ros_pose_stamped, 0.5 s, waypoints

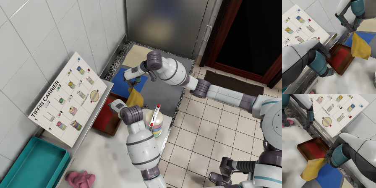R 920 -102 341, 8 0 -100, 92 40 8, 0, tips 21 44 152, 31 58 153, 6 56 153. L 899 106 337, 9 -1 -100, -90 42 -8, 50, tips 21 -23 154, 30 -93 155, 6 -93 154. Base. Camera 567 585 1519, 20 -47 -86, -92 -39 0
right_pose: {position: {x: 0.9201, y: -0.1018, z: 0.3412}, orientation: {x: 0.549, y: 0.834, z: 0.024, w: 0.035}}
right_gripper: {position: 0.0000}
right_thumb: {thumb_x: 0.0213, thumb_y: 0.0439, thumb_z: 0.1518}
right_index: {index_x: 0.0308, index_y: 0.0580, index_z: 0.1534}
right_middle: {middle_x: 0.0058, middle_y: 0.0563, middle_z: 0.1526}
left_pose: {position: {x: 0.8992, y: 0.1057, z: 0.3366}, orientation: {x: -0.538, y: 0.842, z: -0.027, w: 0.036}}
left_gripper: {position: 0.0500}
left_thumb: {thumb_x: 0.0215, thumb_y: -0.0230, thumb_z: 0.1536}
left_index: {index_x: 0.0296, index_y: -0.0933, index_z: 0.1548}
left_middle: {middle_x: 0.0057, middle_y: -0.0935, middle_z: 0.1543}
base: {forward: 0.0000, left: 0.0000, turn_left: 0.000}

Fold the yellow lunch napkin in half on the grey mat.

right_pose: {position: {x: 0.9210, y: -0.1016, z: 0.3429}, orientation: {x: 0.550, y: 0.834, z: 0.027, w: 0.035}}
right_thumb: {thumb_x: 0.0242, thumb_y: 0.0625, thumb_z: 0.1454}
right_index: {index_x: 0.0287, index_y: 0.0458, index_z: 0.1474}
right_middle: {middle_x: 0.0064, middle_y: 0.0523, middle_z: 0.1504}
left_pose: {position: {x: 0.8994, y: 0.1057, z: 0.3381}, orientation: {x: -0.538, y: 0.842, z: -0.027, w: 0.036}}
left_gripper: {position: 0.0503}
left_thumb: {thumb_x: 0.0216, thumb_y: -0.0226, thumb_z: 0.1536}
left_index: {index_x: 0.0295, index_y: -0.0935, index_z: 0.1548}
left_middle: {middle_x: 0.0057, middle_y: -0.0937, middle_z: 0.1550}
base: {forward: 0.0001, left: 0.0005, turn_left: 0.000}
